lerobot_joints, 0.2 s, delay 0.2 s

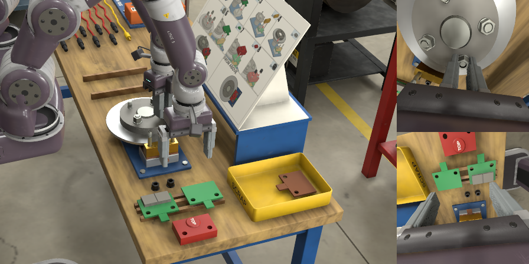R joints 16 24 14 120 0 22 -103, 373 -279 161, 0 0 -100, -100 5 0, 94. L joints -30 36 27 88 0 30 -42, 420 -22 104, 0 0 -100, 95 31 0, 18. Torso joints 749. Base. Camera -112 -1325 1070, 35 72 -59, 91 -40 6
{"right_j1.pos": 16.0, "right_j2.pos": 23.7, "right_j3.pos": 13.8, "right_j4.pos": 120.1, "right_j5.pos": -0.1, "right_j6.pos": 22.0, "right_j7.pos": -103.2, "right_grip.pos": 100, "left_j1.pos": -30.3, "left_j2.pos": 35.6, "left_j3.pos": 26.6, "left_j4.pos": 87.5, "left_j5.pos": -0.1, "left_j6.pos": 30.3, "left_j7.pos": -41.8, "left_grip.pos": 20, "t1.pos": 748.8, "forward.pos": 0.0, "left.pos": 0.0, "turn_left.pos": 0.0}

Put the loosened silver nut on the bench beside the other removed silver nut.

{"right_j1.pos": 16.0, "right_j2.pos": 22.9, "right_j3.pos": 15.7, "right_j4.pos": 119.1, "right_j5.pos": -0.1, "right_j6.pos": 21.9, "right_j7.pos": -103.2, "right_grip.pos": 100, "left_j1.pos": -30.5, "left_j2.pos": 37.3, "left_j3.pos": 23.4, "left_j4.pos": 89.9, "left_j5.pos": -0.8, "left_j6.pos": 29.8, "left_j7.pos": 9.2, "left_grip.pos": 0, "t1.pos": 750.8, "forward.pos": -0.1, "left.pos": 0.1, "turn_left.pos": 0.0}
